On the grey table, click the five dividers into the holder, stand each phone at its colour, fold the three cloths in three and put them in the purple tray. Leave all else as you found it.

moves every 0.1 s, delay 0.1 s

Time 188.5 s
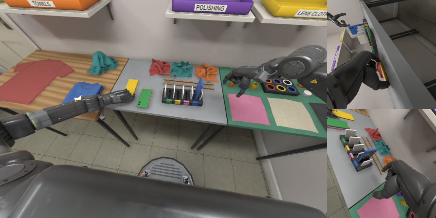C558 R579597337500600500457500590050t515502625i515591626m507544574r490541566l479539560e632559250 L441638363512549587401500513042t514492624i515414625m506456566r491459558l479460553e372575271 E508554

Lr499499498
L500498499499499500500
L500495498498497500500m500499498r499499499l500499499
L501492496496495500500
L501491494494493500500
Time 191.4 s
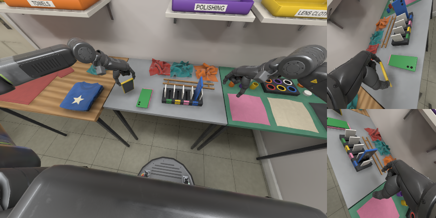C558 R579597337500600500457500590050t515502625i515591626m507544574r490541566l479539560e632559250 L451602358500600502419501441043t515493624i514414625m506455562r490458556l478459551e378547288 E508554

L512483502492491494500
L515484501494491495500
L512487500497493496500
L506493499499496498500
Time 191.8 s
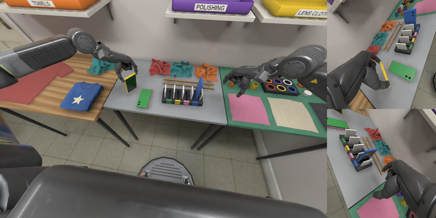C558 R578597336500600500457500590050t515502625i515591626m507544574r490541566l479539560e632559250 L457595359510599490429500430043t515493624i514414625m506455562r490457556l478459551e380545291 E508554

hold
L500499499
hold
L505496499500498499500e502496502
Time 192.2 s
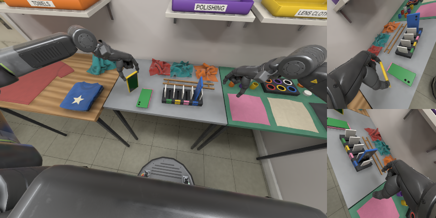C558 R578597336500600500457500590050t515502625i515591626m507544574r490541566l479539560e632559250 L458594359511599490430501428043t515493624i514414625m506455562r490457556l478459551e380545291 E508554

L513491499499495498500e504492504
L519486499499492497500
L521485498498491496500
L521485498498490496500
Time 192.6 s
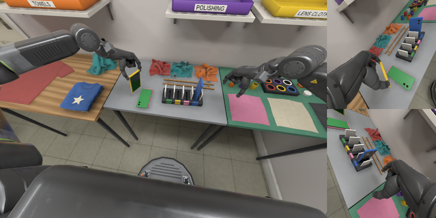C558 R579597337500600500457500590050t515502625i515591626m507544574r490541566l479539560e632559250 L463592359515598490435502424043t514493624i514414625m506455562r490457556l478459551e382543293 E508554

L521485499498490496500
L521485499498491496500
L520485498498491496500
L520486498498491496500
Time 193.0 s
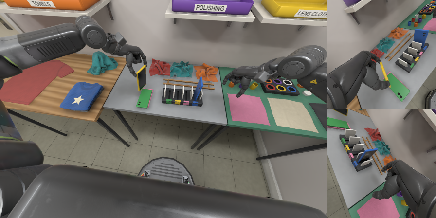C558 R579597337500600500457500590050t515502625i515591626m507544574r490541566l479539560e631559250 L473586358522597489447503415043t514493624i514414625m506455562r490457556l478459551e385540296 E508554

L521486498499491496500
L522489498499492497500e512490510
L523492498499493497500e514490510
L523495498499493497500t500472496i503528496e515492511
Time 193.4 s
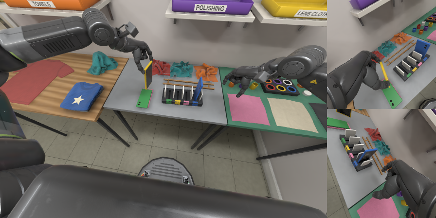C558 R578597337500600500457500590050t515502625i515591626m507544574r490541566l479539560e631560250 L482581358529595490459503409043t514493624i514414625m506455562r490457556l478459551e390537300 E508554

L524498498498494498500
L524498498499495498500
L524499498499495498500
L524498498499495498500
